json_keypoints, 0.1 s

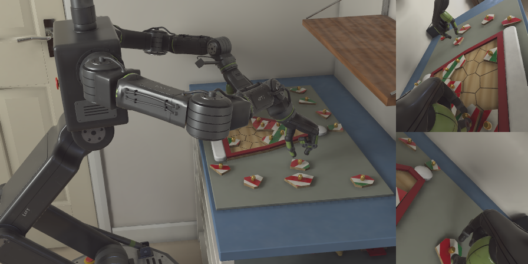R 555 -256 55, 0 0 -100, 100 0 0, 12, tips 15 27 124, 15 66 125, 6 43 74, -10 40 66, -21 39 60. L 480 72 52, 0 0 -100, -42 91 0, 2, tips 15 -34 124, 16 -56 125, 7 -45 63, -10 -43 55, -22 -42 50. Base. Camera -10 -1425 757, 20 87 -44, 97 -25 -4
{"right": {"points": [555.3, -256.0, 174.5, 538.8, -256.0, 54.5, 571.2, -255.9, 54.5], "thumb": [14.6, 27.5, 124.2], "index": [15.2, 66.3, 125.2], "middle": [6.2, 43.5, 73.9], "ring": [-9.7, 40.5, 65.6], "little": [-20.9, 38.9, 59.7]}, "left": {"points": [479.8, 71.7, 172.2, 475.4, 81.7, 52.2, 484.5, 62.1, 52.2], "thumb": [15.1, -34.3, 124.2], "index": [16.0, -56.3, 125.2], "middle": [6.6, -45.4, 62.7], "ring": [-10.3, -43.2, 55.4], "little": [-22.1, -42.2, 50.4]}, "base": [0.0, 0.0, 0.000]}

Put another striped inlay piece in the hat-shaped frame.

{"right": {"points": [556.2, -256.4, 172.2, 539.8, -256.4, 52.3, 572.1, -256.4, 52.2], "thumb": [14.6, 27.6, 124.2], "index": [15.0, 65.9, 125.1], "middle": [5.7, 43.8, 73.6], "ring": [-9.8, 40.6, 65.3], "little": [-20.7, 38.8, 59.7]}, "left": {"points": [479.4, 68.7, 171.2, 475.3, 78.0, 51.2, 483.7, 59.9, 51.2], "thumb": [16.3, -47.9, 120.0], "index": [18.0, -43.9, 120.6], "middle": [6.6, -45.4, 62.5], "ring": [-10.1, -42.6, 55.6], "little": [-21.7, -42.1, 50.3]}, "base": [-0.2, -0.2, 0.000]}
